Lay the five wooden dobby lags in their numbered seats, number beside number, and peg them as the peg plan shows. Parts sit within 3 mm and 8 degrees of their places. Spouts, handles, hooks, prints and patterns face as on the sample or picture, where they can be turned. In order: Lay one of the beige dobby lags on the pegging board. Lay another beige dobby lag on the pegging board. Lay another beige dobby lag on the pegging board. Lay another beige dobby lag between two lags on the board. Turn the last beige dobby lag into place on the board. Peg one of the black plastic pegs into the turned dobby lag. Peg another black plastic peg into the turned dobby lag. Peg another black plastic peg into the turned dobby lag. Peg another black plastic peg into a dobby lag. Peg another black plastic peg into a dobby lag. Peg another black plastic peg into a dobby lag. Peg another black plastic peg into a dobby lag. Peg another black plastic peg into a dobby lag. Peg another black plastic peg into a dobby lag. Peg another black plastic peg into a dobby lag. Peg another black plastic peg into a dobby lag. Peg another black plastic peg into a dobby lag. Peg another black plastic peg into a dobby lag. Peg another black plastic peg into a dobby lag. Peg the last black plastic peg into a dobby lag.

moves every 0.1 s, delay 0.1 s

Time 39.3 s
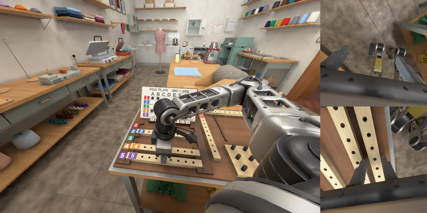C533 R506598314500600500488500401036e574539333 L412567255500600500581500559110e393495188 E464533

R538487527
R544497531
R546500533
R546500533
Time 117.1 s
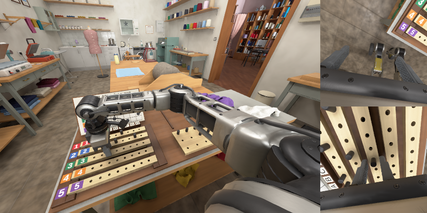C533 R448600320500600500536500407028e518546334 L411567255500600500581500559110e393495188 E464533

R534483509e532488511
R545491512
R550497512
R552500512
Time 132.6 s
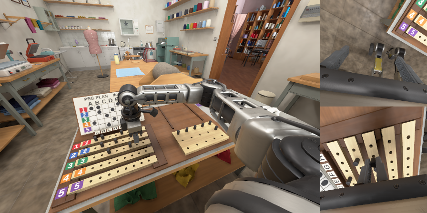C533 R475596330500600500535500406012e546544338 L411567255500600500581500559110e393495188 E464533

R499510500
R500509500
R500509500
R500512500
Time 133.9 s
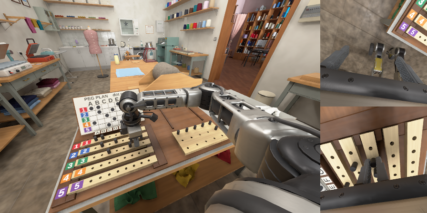C533 R474602330500600500536500407027e546546338 L411567255500600500581500559110e393494188 E464533

hold
R500498500
R500490500
R503481501
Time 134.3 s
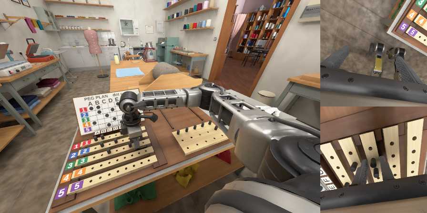C533 R474602330500600500536500407028e546547338 L411567255500600500581500559110e393495188 E464533

R516479504
R532483507
R543491510
R548497512
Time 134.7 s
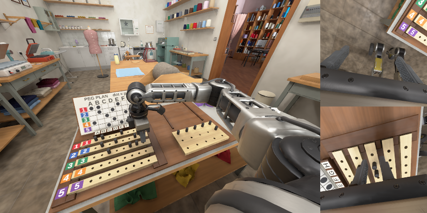C533 R484594332500600500536500407028e553543338 L411567255500600500581500559110e393495188 E464533

R551500512e550492486
R551500512
R550500512
R550501512
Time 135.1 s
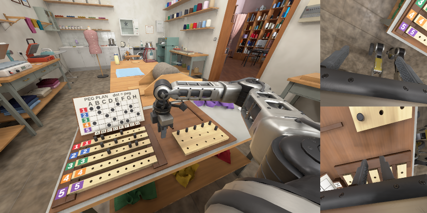C533 R505594337499600500536500407028e575540332 L411568255500600500581500559110e393495188 E464533

R551500512
R551500512
R550500512
R550500512
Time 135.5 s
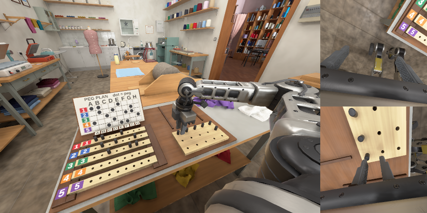C533 R527594342500600500536500407028e594538320 L411568255500600500581500559110e393495188 E464533

R550500513
R551500512
R550500512
R550500512e518497472
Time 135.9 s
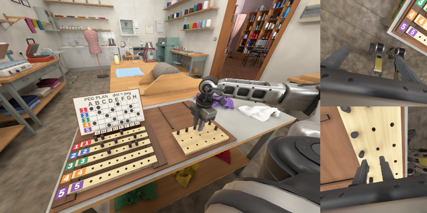C533 R549594348500600500536500407028e606534306 L411568255500600500581500559110e393495188 E464533

R550501512
R547501512
R537504509
R524506506
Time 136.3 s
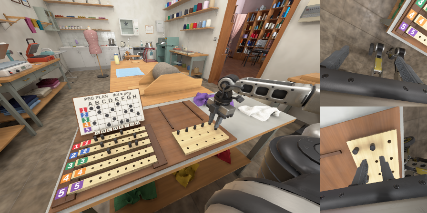C533 R570594353500600500535500406028e612532296 L411567255500600500581500559110e393495188 E464533

R511505503
R503502501
hold
hold
R500507499
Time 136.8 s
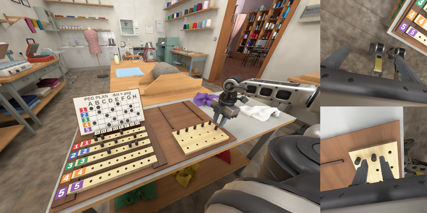C533 R574596354500600500536500407028e613532294 L411567255500600500581500559110e393495188 E464533

R500513499
R500515500
R500513500
R500509500
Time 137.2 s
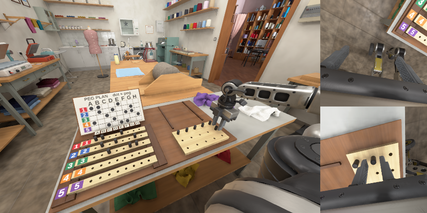C533 R574600354500600499536499407028e612531294 L411567255500600500581500559110e393495188 E464533

hold
hold
R500500500501500500472
hold
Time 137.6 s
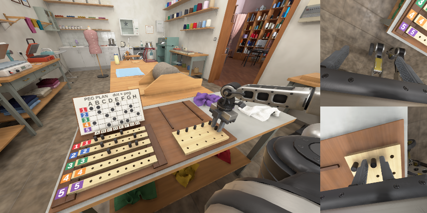C533 R574602354500600500536500407028e612531295 L411567255500600500581500559110e393495188 E464533

R500500499500500500500
hold
R500498500
R500488500
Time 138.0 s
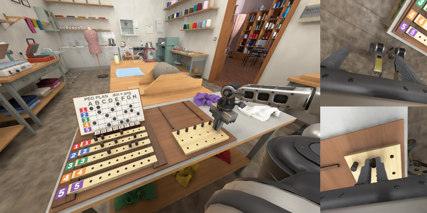C533 R574602353500600500536500407012e612531294 L411567255500600500581500559110e393495188 E464533

R498478499
R486473495
R471475490
R458485485e494506514
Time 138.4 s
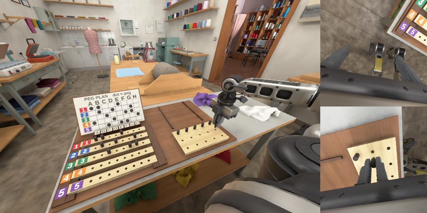C533 R570593352500600500535500406012e613531294 L411567255500600500581500559110e393495188 E464533

R450495482e491508520
R447500481
R446501480
R446501480
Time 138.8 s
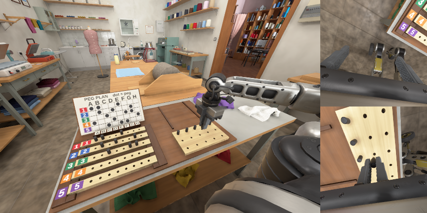C533 R549591344500600500536500407012e609534301 L411568255500600500581500559110e393495188 E464533

R447500481
R447500481
R447500480
R447500480
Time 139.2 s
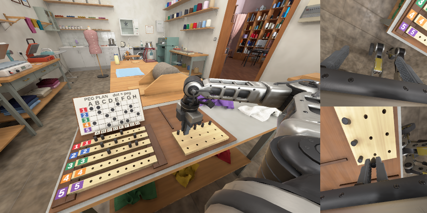C533 R526591336500600500536500407012e598537316 L411568255500600500581500559110e393495188 E464533

R447500481
R446500481e447504531
R447500480e445503526
R447499480e444503521
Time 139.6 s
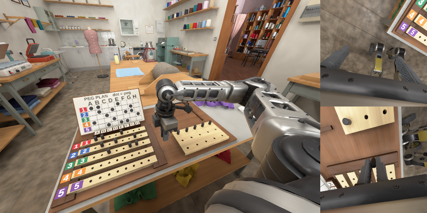C533 R503590328500600501536500407012e577539331 L411567255500600500581500559110e393494188 E464533

R447500480
R447501481
R446500481
R446500480
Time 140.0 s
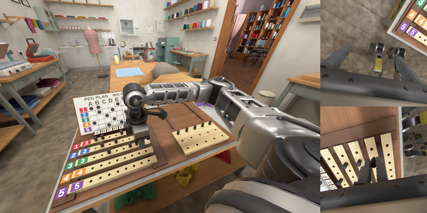C533 R480591319500600500535500406012e552541338 L411567255500600500581500559110e393494188 E464533

R447500480
R447500481
R447500481
R447500481
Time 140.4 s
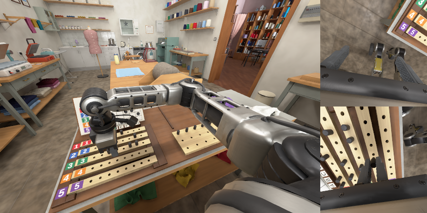C533 R457591311500600500535500406012e526542336 L411567255500600500581500559110e393494188 E464533

R450502482
R466510487
R483517494
R494514499
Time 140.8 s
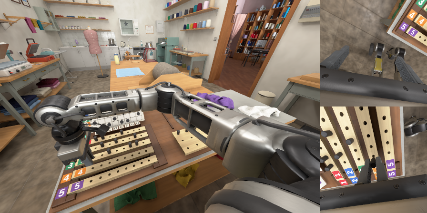C533 R439594304500600501535500406012e507542329 L412567255500600500581500559110e393494188 E464533

hold
hold
hold
R501504501499500500500
R501508501
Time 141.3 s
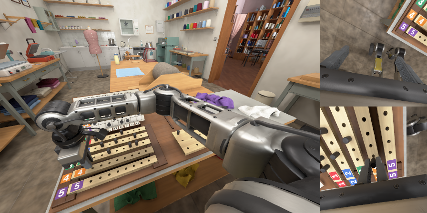C533 R438596304500600501536501407012e506544328 L411567255500600500581500559110e393495188 E464533

R500510501
R499509500
R500509500
R500511500
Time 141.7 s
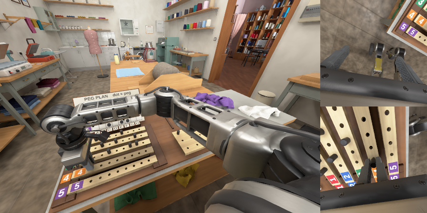C533 R438599304500600500535500406012e506546328 L411567255500600500581500559110e393495188 E464533

R501514500
R501515500
R501513500
hold
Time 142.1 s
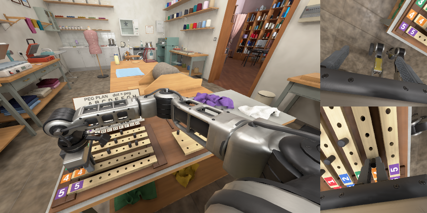C533 R438602304499600500536500407012e506547328 L411567255500600500581500559110e393495188 E464533

hold
R501506500
R501502500500500499516
hold
R500500500
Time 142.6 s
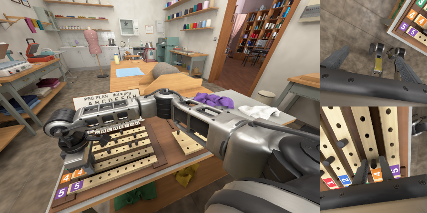C533 R438603304500600500536500407028e507547328 L412567255500600500581500559110e393494188 E464533

hold
R500497500
R500489500
R502480501
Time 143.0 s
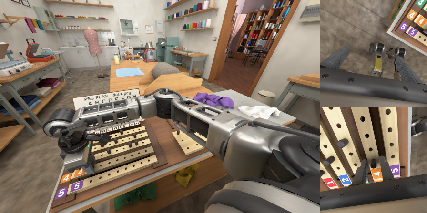C533 R438602304500600500536500407028e506547328 L411567255500600500581500559110e393495188 E464533

R516479508
R531483516
R542491521
R547497523
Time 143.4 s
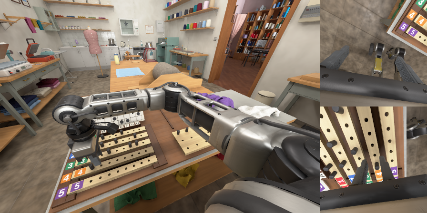C533 R447594309500600500536500407028e513543332 L411567255500600500581500559110e393495188 E464533

R549500524
R549501524
R548501524
R548500524
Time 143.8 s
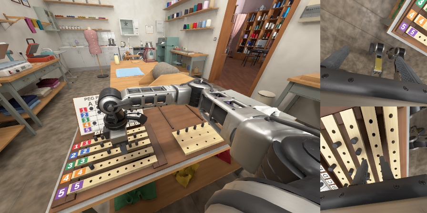C533 R468594319499600500536500407028e535543338 L411567255500600500581500559110e393495188 E464533

R548500524
R548500523
R548500523
R548500524
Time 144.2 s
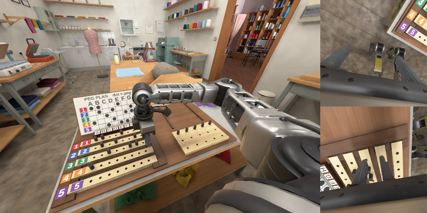C533 R489593329499600500536500407028e558543337 L411567255500600500581500559110e393495188 E464533

R548501524
R548501524
R547500523
R545501522
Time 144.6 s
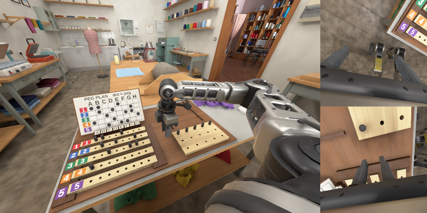C533 R510594339500600500536500407028e579541330 L411567255500600500581500559110e393495188 E464533

R536504518
R524506512
R511505506
R503502502
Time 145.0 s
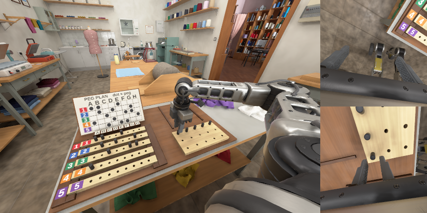C533 R523595346500600500536500407028e591539322 L411567255500600500581500559110e393495188 E464533

hold
R500500500
R500501500
R500506500
R499512500
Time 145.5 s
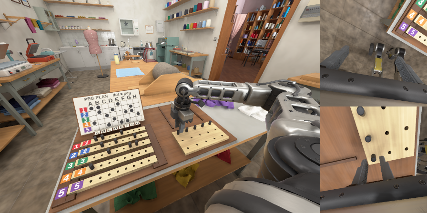C533 R524596346500600500536500407028e592539322 L411567255500600500581500559110e393495188 E464533

R499515500
R500515500
R500509500
hold
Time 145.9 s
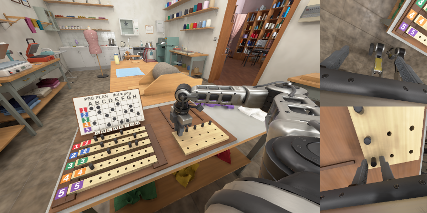C533 R524602346500600500536500407028e591540322 L411567255500600500581500559110e393495188 E464533

hold
R500500500500500500472
hold
hold
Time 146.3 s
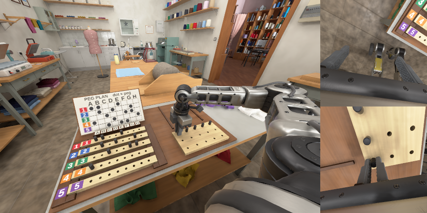C533 R523602346500600500536500407012e591540322 L411567255500600500581500559110e393495188 E464533

hold
R500498500
R500490500
R499481499
R491474495e495493505
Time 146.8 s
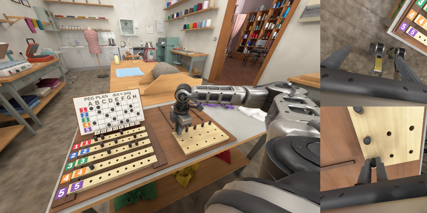C533 R523600346500600500536500407012e591540322 L411567255500600500581500559110e393495188 E464533

R480473490
R467483483
R458494478
R455499476
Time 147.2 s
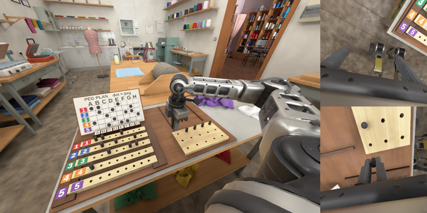C533 R515591342500600500535500406012e586539326 L411568255500600500581500559110e393495188 E464533

R454500475
R454501475e455501518
R454501476e454500515
R454500476e450504511
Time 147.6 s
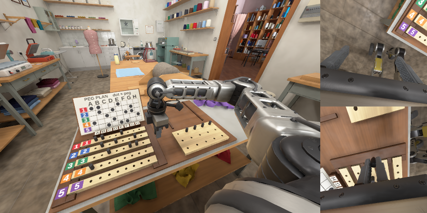C533 R496591331501600500536500407012e567540335 L411567255500600500581500559110e393495188 E464533

R455500476e451503508
R455500476e450501504
R455500476
R455501476
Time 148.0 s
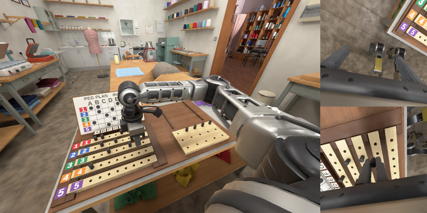C533 R476590321500600500535500406012e545541339 L412567255500600500581500559110e393494188 E464533

R459504478
R472510486
R487516493
R496512498
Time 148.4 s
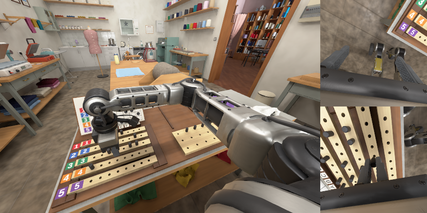C533 R460593312501600500536500407012e527542337 L412567255500600500581500559110e393494188 E464533

R500505500
hold
hold
R500504500
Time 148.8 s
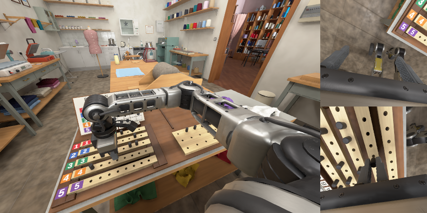C533 R458596312500600500536500407012e526544336 L411567255500600500581500559110e393495188 E464533

R500508500
R500509500
R499508500
R500510500
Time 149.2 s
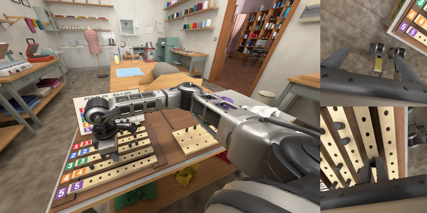C533 R458599312500600500536500407012e526545336 L411567255500600500581500559110e393495188 E464533

R500512500
R501513500
R501514500
R501512500
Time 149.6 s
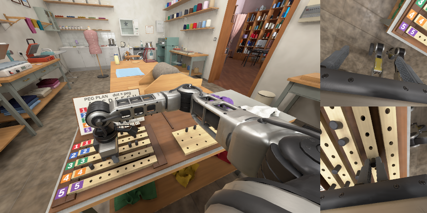C533 R458601312500600500536500407012e526547336 L411567255500600500581500559110e393495188 E464533

hold
hold
R501505500
R501502500500500499516
hold
